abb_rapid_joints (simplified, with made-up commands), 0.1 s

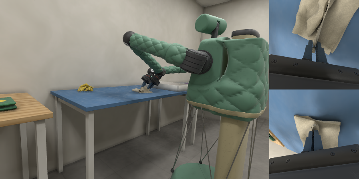R joints 88 44 -96 107 104 -50 -111, 755 -44 842, 3 60 -80, -21 -78 -59, 3. L joints 112 10 -120 114 -92 94 -94, 638 -15 845, 27 54 -79, -13 -80 -59, 11. Torso joints 545. Base. Camera -354 1129 1040, 72 -68 -14, -69 -73 4
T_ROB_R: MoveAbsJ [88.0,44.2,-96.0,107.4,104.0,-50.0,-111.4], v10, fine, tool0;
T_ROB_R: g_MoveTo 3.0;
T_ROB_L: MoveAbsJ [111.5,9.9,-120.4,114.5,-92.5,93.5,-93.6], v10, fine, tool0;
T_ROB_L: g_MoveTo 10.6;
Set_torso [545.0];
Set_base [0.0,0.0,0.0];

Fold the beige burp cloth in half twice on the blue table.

T_ROB_R: MoveAbsJ [87.0,45.0,-95.9,107.6,104.0,-49.1,-112.6], v80, fine, tool0;
T_ROB_R: g_MoveTo 5.7;
T_ROB_L: MoveAbsJ [111.3,8.3,-121.2,113.5,-92.0,93.4,-92.9], v80, fine, tool0;
T_ROB_L: g_MoveTo 5.6;
Set_base [0.0,-0.1,0.0];
